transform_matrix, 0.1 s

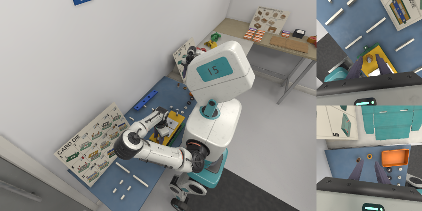R 382 -518 1002, 0 0 -100, -97 26 0, 44. L 289 123 987, 3 5 -100, 87 -50 0, 50. Base. Camera 39 569 1896, 33 -57 -75, -86 -51 2
right matrix: -0.255 -0.967 0.003 0.382 -0.967 0.255 0.001 -0.518 -0.001 -0.003 -1.000 1.002; gripper: 0.044
left matrix: 0.497 0.868 0.025 0.289 0.866 -0.497 0.045 0.123 0.052 -0.001 -0.999 0.987; gripper: 0.050
base: 0.000 0.000 0.000

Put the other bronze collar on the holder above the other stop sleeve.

right matrix: -0.268 -0.963 0.003 0.382 -0.963 0.268 0.001 -0.518 -0.001 -0.003 -1.000 1.000
left matrix: 0.497 0.868 0.026 0.289 0.866 -0.497 0.045 0.122 0.052 0.001 -0.999 0.990
